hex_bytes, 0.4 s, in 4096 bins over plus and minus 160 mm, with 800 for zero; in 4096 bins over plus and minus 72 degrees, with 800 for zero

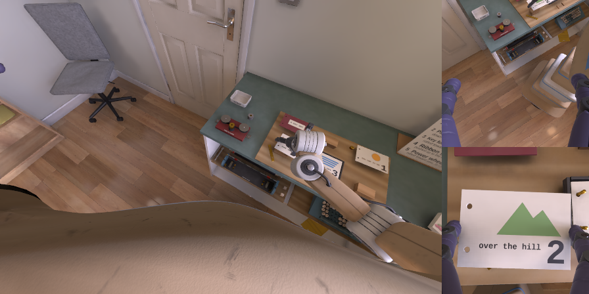R 308 590 306, 26 89 38, 82 1 -57, 125, tips 0 -71 147, 0 71 147. L -299 145 143, 56 76 32, 48 2 -88, 126, tips 0 75 146, 0 -74 147. Base. Head 8 62. Camera 668, 0 89 46, 100 0 0

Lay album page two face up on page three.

8C6C898048218027C61F580080080080080080080680F7FF800800800000800800800800800800800800800800800
